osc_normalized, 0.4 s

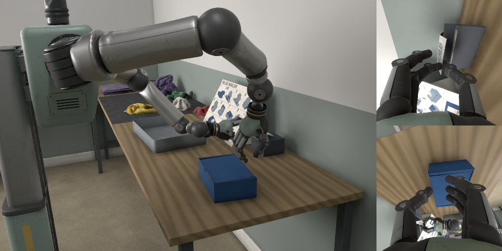R 590 -159 995, 0 26 -97, -99 15 4, 26, tips 0 -23 145, 23 21 146, 0 21 147, -23 21 146. L 798 241 933, 99 -3 -17, -17 1 -99, 0, tips 0 11 145, 23 -23 147, 0 -1 139, -23 -23 147. Base. Camera 58 -1114 1425, 31 91 -29, 94 -33 -5

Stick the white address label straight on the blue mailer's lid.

[0.000, 0.000, 0.000, 0.000, 0.000, 0.000, 0.59, 0.000, 0.000, 0.000, 0.000, 0.000, 0.000, 0.000, 0.000, 0.000, 0.000, 0.000, 0.000, -0.237, 0.006, 0.401, -0.006, 0.063, 0.003, 1.00, 0.000, -0.057, -0.027, 0.000, 0.000, 0.000, 0.000, 0.000, 0.000, 0.000, 0.000, 0.000, 0.000, 0.000, 0.000]
